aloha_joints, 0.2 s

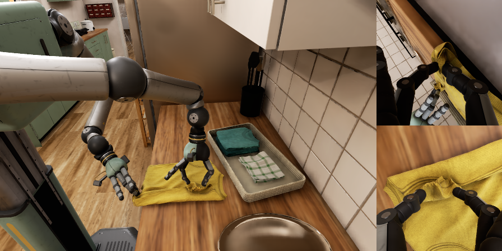R joints 81 -20 -132 40 -81 17 -14, 542 -31 956, -7 -39 -92, -97 23 -2, 40, tips 0 -30 145, 23 102 129, 0 28 146, -23 103 129. L joints 15 37 -100 114 45 -25 -11, 320 -47 934, 64 -61 -47, 4 63 -77, 0, tips 0 10 146, 23 -87 141, 0 -7 148, -23 -87 141. Torso joints 922. Base. Camera 524 -529 1524, 0 84 -55, 100 -3 -4
[0.255, 0.639, -1.742, 1.985, 0.787, -0.436, -0.188, 0.00, 0.000, 0.010, 0.146, 0.023, -0.087, 0.141, 0.000, -0.007, 0.148, -0.023, -0.087, 0.141, 1.418, -0.355, -2.299, 0.703, -1.413, 0.294, -0.252, 0.32, 0.000, -0.030, 0.145, 0.023, 0.102, 0.129, 0.000, 0.028, 0.146, -0.023, 0.103, 0.129, 0.922, 0.000, 0.000, 0.000]

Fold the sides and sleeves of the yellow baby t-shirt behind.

[0.255, 0.638, -1.742, 1.982, 0.787, -0.436, -0.188, 0.00, 0.000, 0.000, 0.142, 0.023, -0.089, 0.140, 0.000, 0.009, 0.142, -0.023, -0.089, 0.140, 1.450, -0.285, -2.241, 0.815, -1.380, 0.254, -0.230, 0.32, 0.000, -0.030, 0.145, 0.023, 0.102, 0.129, 0.000, 0.028, 0.146, -0.023, 0.103, 0.129, 0.922, 0.000, 0.000, 0.000]
